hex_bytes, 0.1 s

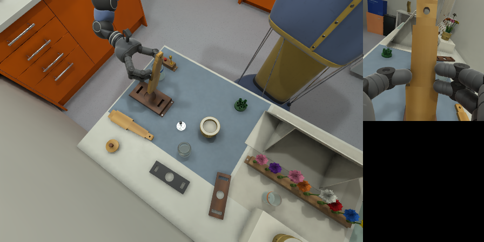R -130 573 405, 75 24 -61, -58 -20 -79, 33, tips 0 -29 159, 15 26 160, -15 27 160. Base. Camera 782, -4 94 33, 100 4 0

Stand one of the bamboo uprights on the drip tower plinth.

7DA81980883B8B889EE1D800800800800800800800800800800800800
